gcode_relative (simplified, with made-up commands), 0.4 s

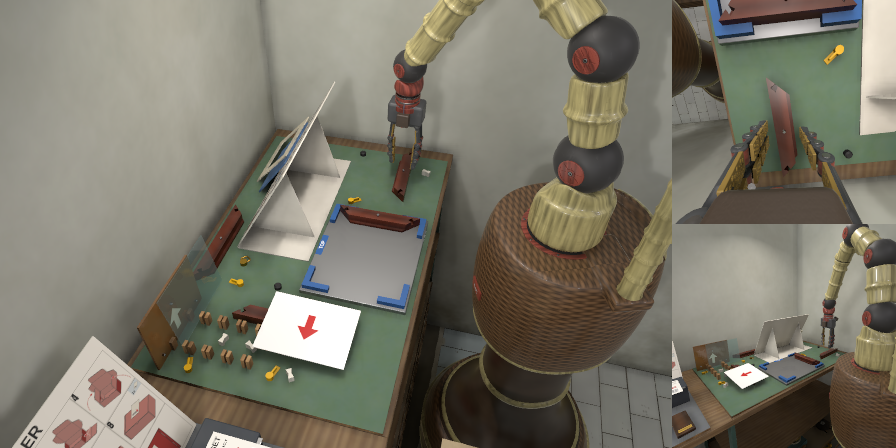R 326 -387 92, 1 0 -100, 91 -41 0, 50. Base. Camera 576 845 1035, -3 -72 -69, -100 7 -3

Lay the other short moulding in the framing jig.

G91 G1 X-5.7 Y-7.0 Z-17.1 A0.0 B-0.1 C3.9 S50.1
